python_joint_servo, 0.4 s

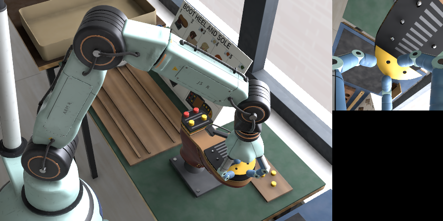R joints 36 12 100 6 60 -42, 373 -263 1041, 1 0 -100, 100 7 1, 37, tips 0 -28 133, 23 12 133, -23 11 132. Torso joints 249. Base. Camera -129 -738 1947, 35 60 -72, 86 -50 1
arm.servo_j([0.622, 0.213, 1.751, 0.110, 1.042, -0.740])
arm.gripper.move(0.037)
arm.move_thumb(0.000, -0.028, 0.133)
arm.move_index(0.023, 0.012, 0.133)
arm.move_middle(-0.023, 0.011, 0.132)
torso.move(0.249)
base.move(0.000, 0.000, 0.000)

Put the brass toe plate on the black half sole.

arm.servo_j([0.620, 0.227, 1.746, 0.108, 1.041, -0.781])
arm.gripper.move(0.023)
arm.move_thumb(0.000, -0.026, 0.131)
arm.move_index(0.017, 0.010, 0.130)
arm.move_middle(-0.017, 0.010, 0.130)
